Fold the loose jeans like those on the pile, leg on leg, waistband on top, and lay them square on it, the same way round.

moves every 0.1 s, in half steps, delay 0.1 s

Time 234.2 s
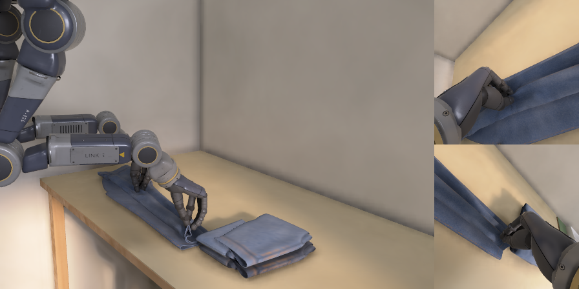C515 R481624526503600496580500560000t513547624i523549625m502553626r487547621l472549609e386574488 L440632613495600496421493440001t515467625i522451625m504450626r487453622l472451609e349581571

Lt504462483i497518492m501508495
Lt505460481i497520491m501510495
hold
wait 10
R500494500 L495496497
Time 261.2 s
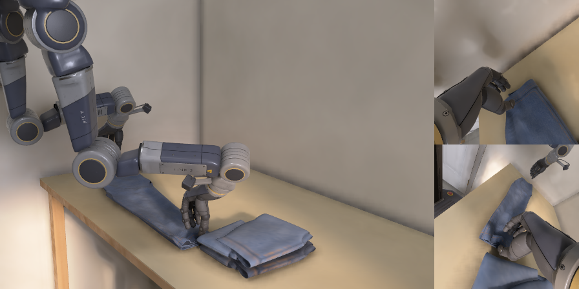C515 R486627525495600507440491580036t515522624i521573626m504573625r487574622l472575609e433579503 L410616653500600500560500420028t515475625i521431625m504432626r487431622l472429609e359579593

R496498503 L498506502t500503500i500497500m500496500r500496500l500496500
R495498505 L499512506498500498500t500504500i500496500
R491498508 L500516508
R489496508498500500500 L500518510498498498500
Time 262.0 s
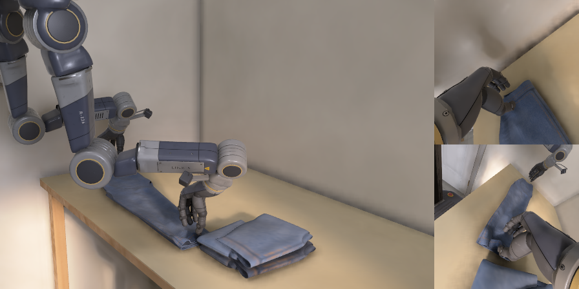C515 R484626528495600506440492580037t515521624i521573626m504573625r487574622l472575609e431580502 L411623656502600498561497420036t515479625i521427625m504428626r487427622l472425609e359579595

hold
R498498500500500500500
hold
hold
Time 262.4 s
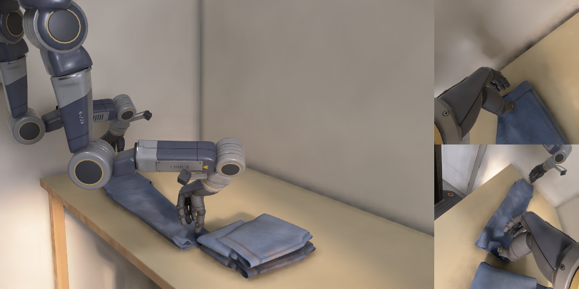C515 R483626528496600506440493579037t515521624i521573626m504573625r487574622l472575609e430580502 L411624657502600498561497421036t515479625i521427625m504428626r487427622l472425609e359579595

L498504500498500500500t500502500i500498500m500498500r500498500l500498500
L496510503
L495516505500502500500
L495518503
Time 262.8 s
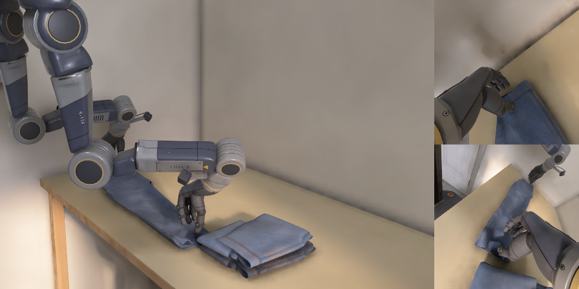C515 R484626528495600506440493579037t515521624i521573626m504573625r487574622l472575609e430580502 L411627658502600497560496420040t515480625i521425625m504426626r487425622l472424609e359579595

L498520500
L500520498
L500516498
L498514498
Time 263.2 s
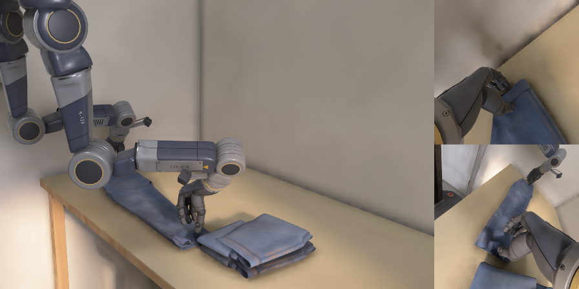C515 R484626528495600506440493579037t515521624i521573626m504573625r487574622l472575609e430580502 L411631658502600497560496420040t515481625i521425625m504426626r487425622l472424609e359579594

hold
hold
L498500498
hold
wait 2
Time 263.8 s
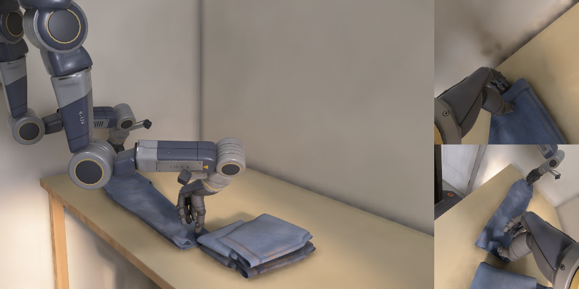C515 R483626528495600506440493579037t515521624i521573626m504573625r487574622l472575609e430580502 L411632658502600497560496420040t515481625i521425625m504426626r487425622l472424609e359579594

L498502498
L500504498
hold
L498502500
Lt500501499
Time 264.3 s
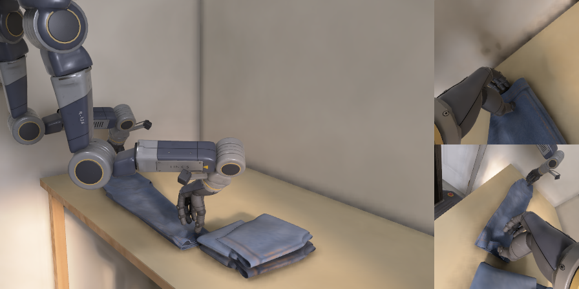C515 R483626528495600506440493579037t515521624i521573626m504573625r487574622l472575609e430580502 L411633658502600497560496420040t515480625i521425625m504426626r487425622l472424609e359579594

L498502498
hold
L500502498
L500504498t500500501
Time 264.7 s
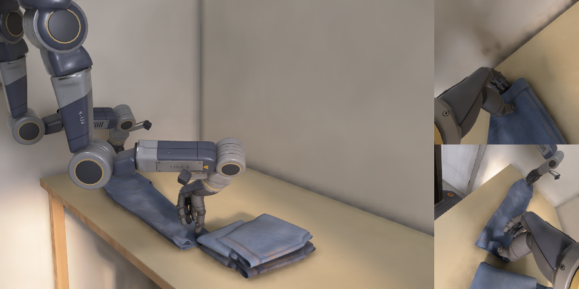C515 R483626528495600506440493579037t515521624i521573626m504573625r487574622l472575609e430580502 L411633658502600497560496420040t515481624i521425625m504426626r487425622l472424609e359579594

hold
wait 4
Lt500496500i500505500m500506500r500506500l500506500
L499502496498500500500
L501502496t500496500i500505500m500506500r500506500l500505500
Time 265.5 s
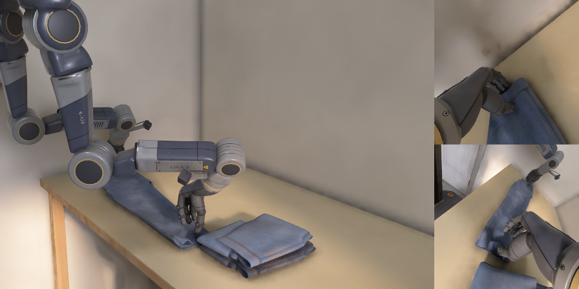C515 R484626528495600506440493579037t515521624i521573626m504573625r487574622l472575609e431580502 L411633657502600495560495420032t515478624i521430625m504431626r487431622l472429609e360579594

L501502496500500498500t500496500i500505500m500506500r500506500l500505500
L501502496500500498500t500496500i500505500m500506499r500506500l500505500
L501502494t500496500i500505500m500506499r500506500l501505500
L501502494498500498500t500495500i500505500m500506499r500506499l501505500
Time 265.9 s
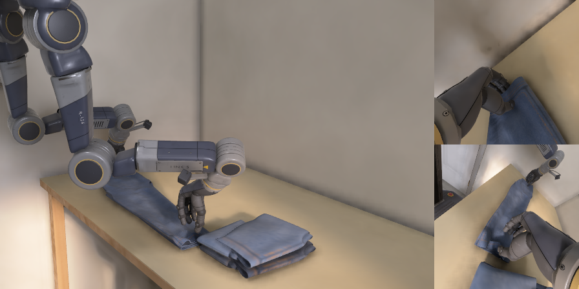C515 R483626528496600506440493579037t515521624i521573626m504573625r487574622l472575609e431580502 L412633657503600495560494420025t515475624i521435625m504436625r487437622l472434609e360579594

L501502494t500495500i500505500m500505500r500506499l500505500
L501502494t500495500i500506500m500505500r500506500l500505500
L503504493498500498500t500494500i500506500m500506500r500505500l500505500
L503504493t500493499i500507499m500506499r500505500l500505500
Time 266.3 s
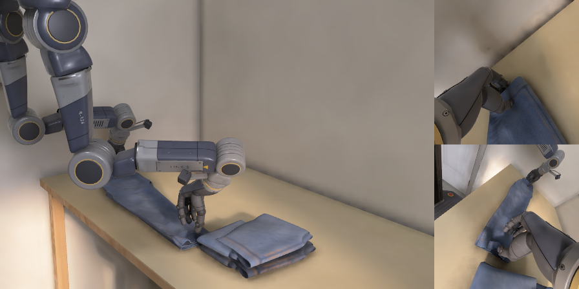C515 R483626528495600506440493579037t515521624i521573626m504573625r487574622l472575609e430580502 L412633656505600493560492420017t515472625i521440626m504441626r487443622l472440609e360579594

L503502493498500498500t500493499i500508499m500507499r500506500l500505500
L503502493t500497499i500507499m500507499r501506500l500505500
L501502494498500498500i500507499m500506499r501506500l500505500
L501502494t500499500i500507499m500507499r500505499l500505500
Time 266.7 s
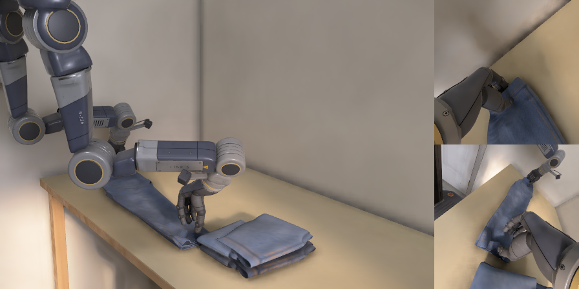C515 R483626528495600506440493579037t515521624i521573626m504573625r487574622l472575609e431580502 L413633655506599492560490421008t515470624i521446626m504447626r488451622l472448609e360579594

Li500507499m500507499l501504500
Lm500504499
L499504496t501483496i499509497m501505497
Lt503469489i498514494m501509495
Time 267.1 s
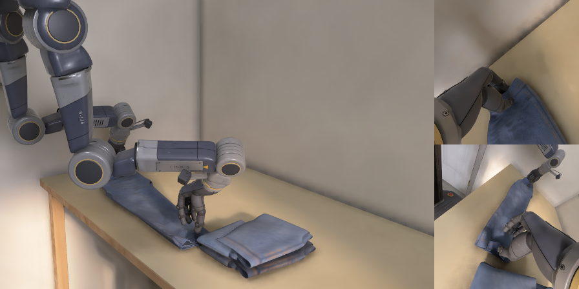C515 R483626528496600506440493579037t515521624i521573626m504573625r487574622l472575609e431580502 L413633655506599492560490421005t515470625i522451625m503449626r487453622l473451609e360579594

Lt504461482i497519490m502512493
Lt504462482i497520490m502513493
hold
hold
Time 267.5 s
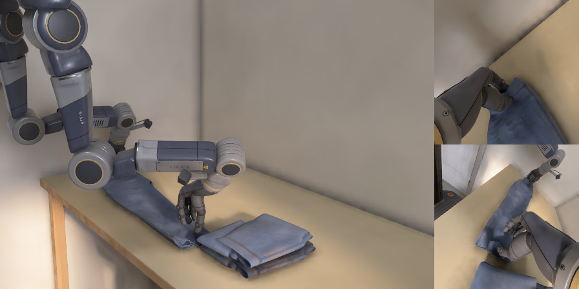C515 R484626528495600506440493580037t515521624i521573626m504573625r487574622l472575609e431580502 L413633654506599492560490420001t515466624i521450626m502451626r487453622l473451609e360579594

Lt504463483m503512494
hold
L498498500
L498494500i497522489
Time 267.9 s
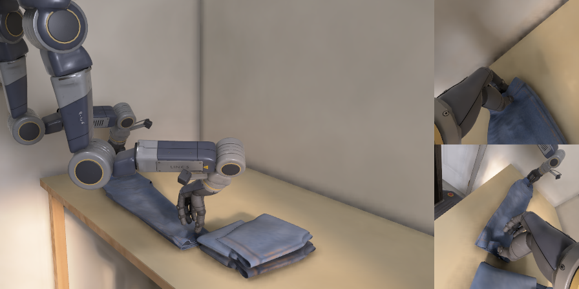C515 R483626528495600506440493579037t515521624i521573626m504573625r487574622l472575609e431580502 L413632654506599491560490420001t516466624i521449626m505450626r487453622l473451609e360579594

L498492502502500502500m500513493
L498488502505500503500
L496484503505498503500
L495482505505498503500
